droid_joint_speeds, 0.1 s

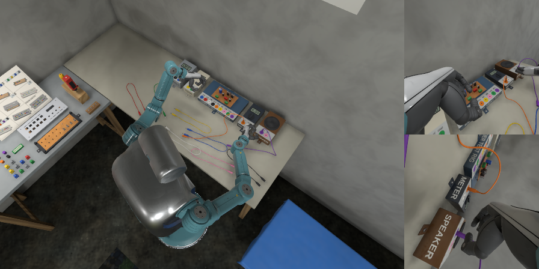R joints 61 10 -82 66 -16 -41 14, 670 -22 101, 83 -36 -43, 42 91 4, 9, tips 18 30 107, 17 65 108, 6 44 74. L joints 41 33 13 94 58 -99 13, 523 356 265, -1 -50 -87, -100 2 0, 9, tips 17 -30 106, 18 -64 108, 6 -43 74. Torso joints 375. Base. Camera 3 -403 1527, 25 37 -90, 79 -61 -3

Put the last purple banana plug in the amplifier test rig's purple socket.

[0.13, 0.09, 0.00, 0.27, 0.26, -0.17, -0.19, 0.90, 0.000, 0.000, 0.000, 0.000, 0.000, 0.000, 0.000, 0.000, 0.000, 0.00, 0.00, 0.00, 0.00, 0.00, 0.00, 0.00, 0.90, 0.000, 0.000, 0.000, 0.000, 0.000, 0.000, 0.000, 0.000, 0.000, 0.000, 0.000, 0.000, 0.00]
